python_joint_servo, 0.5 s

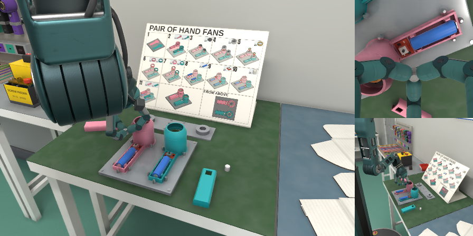R joints -71 -7 99 -43 -99 -82, 237 198 66, 5 -2 -100, -85 52 -6, 8, tips 0 -12 135, 11 6 135, -10 6 135. Torso joints 808. Base. Camera -22 -266 422, 59 62 -51, 72 -69 0
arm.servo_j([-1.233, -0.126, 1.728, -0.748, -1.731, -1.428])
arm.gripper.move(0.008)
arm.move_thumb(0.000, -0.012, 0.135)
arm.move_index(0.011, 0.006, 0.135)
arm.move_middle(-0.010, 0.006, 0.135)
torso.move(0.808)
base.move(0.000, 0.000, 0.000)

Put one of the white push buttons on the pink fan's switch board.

arm.servo_j([-1.101, -0.121, 1.655, -0.698, -1.629, -1.436])
arm.gripper.move(0.000)
arm.move_thumb(0.000, -0.006, 0.131)
arm.move_index(0.003, 0.002, 0.129)
arm.move_middle(-0.002, 0.001, 0.129)
